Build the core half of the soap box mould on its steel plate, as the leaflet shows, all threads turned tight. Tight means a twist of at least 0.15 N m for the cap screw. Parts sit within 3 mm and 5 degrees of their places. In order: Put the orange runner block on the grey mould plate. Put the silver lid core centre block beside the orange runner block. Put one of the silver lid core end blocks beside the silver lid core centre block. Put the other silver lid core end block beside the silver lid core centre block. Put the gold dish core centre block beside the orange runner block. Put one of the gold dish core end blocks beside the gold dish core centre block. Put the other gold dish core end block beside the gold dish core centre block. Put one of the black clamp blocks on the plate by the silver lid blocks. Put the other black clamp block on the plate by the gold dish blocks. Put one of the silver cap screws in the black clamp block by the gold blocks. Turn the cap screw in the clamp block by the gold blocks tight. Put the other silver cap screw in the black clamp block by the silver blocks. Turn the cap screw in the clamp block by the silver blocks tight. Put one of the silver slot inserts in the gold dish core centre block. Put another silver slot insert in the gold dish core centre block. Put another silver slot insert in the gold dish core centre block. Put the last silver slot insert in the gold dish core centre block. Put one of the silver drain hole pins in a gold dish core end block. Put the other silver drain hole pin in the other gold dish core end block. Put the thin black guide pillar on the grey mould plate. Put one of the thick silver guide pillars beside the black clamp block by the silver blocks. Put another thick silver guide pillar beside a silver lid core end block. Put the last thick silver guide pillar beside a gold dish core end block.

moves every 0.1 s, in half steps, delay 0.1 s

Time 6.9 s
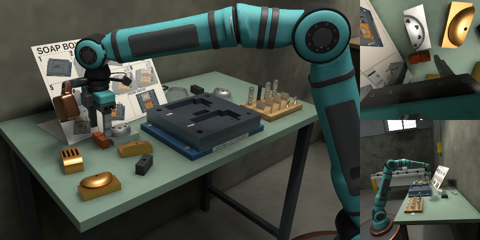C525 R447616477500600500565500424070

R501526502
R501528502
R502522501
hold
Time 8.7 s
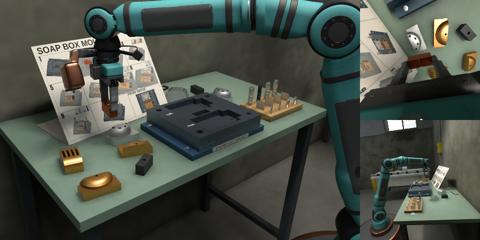C525 R456595481500600500548500412060

R652478554500590500500
R655490555500592500500
R655494555502592499500
R655496555502592499500
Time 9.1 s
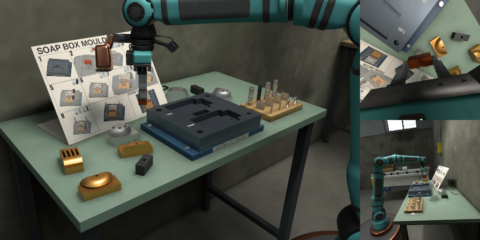C525 R480590490500600500501500400060

R652498554502590499500
R645502552500586500500
R631512546500578500500
R612528539500566500500
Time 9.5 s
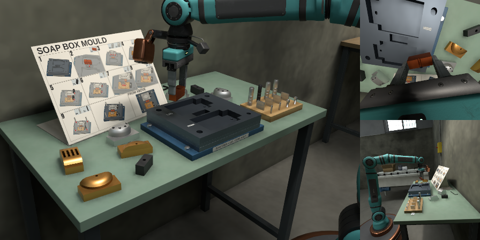C525 R505590498500600500451500413060

R586544528502550499500
R556556518502532499500
R530554510
R514542504500506500500
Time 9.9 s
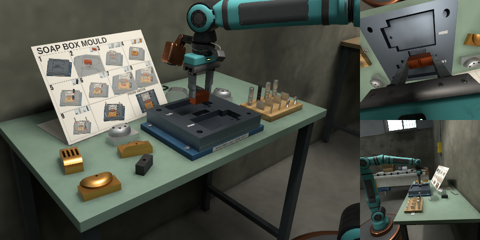C525 R520597504500600500426500433060

R504526501500502500500
hold
hold
hold
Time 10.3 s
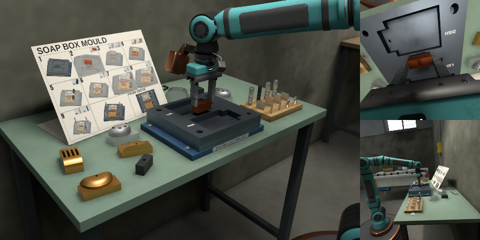C525 R522603504500600500424500435060

hold
R502498501
R501502502
R501508502
R500512500
R502520499
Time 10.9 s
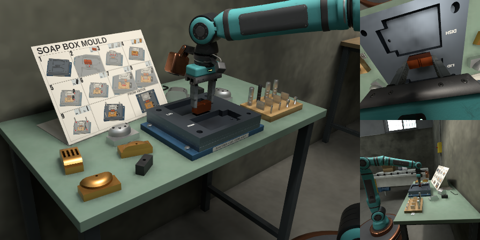C525 R521604505500600500424500435060

R504524499
R504526499
R502522499
R502514499
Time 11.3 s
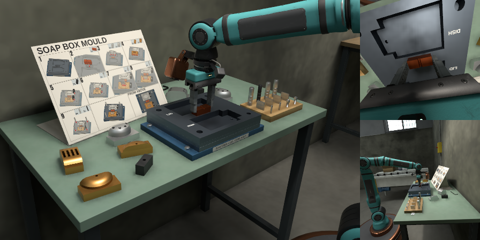C525 R521608505500600501424500435060

hold
hold
hold
R502502499500500500512
hold
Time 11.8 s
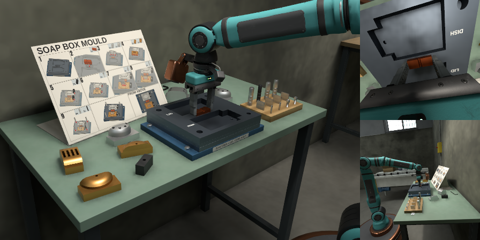C525 R521610505500600500424500435060

hold
hold
R502488499
R502474501500502500500
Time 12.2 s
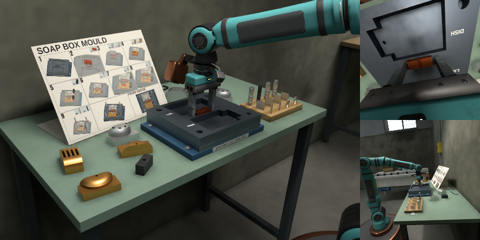C525 R521610505500600500424500435072

R500458513500514500500
R493444531500534500500
R484446557501560502500
R476458580498584501500
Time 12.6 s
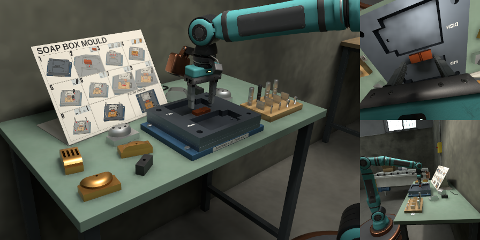C525 R521604508500600500417500444072

R474472598500604500500
R471480609500614500500
R471482611500616500500
R469484612500618500500
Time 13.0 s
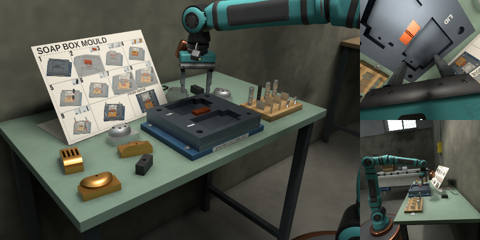C525 R516599524500600500400500498072

R469484612500618500500
R469484612502618499500
R469484612502618499500
R470486614502618499500
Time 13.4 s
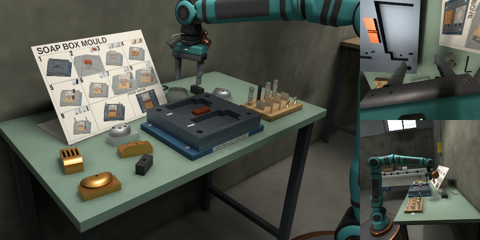C525 R511597542500600500421500561072

R471494611500616500500
R473504609500614500500
R473522596500602500500
R477542582500586500500
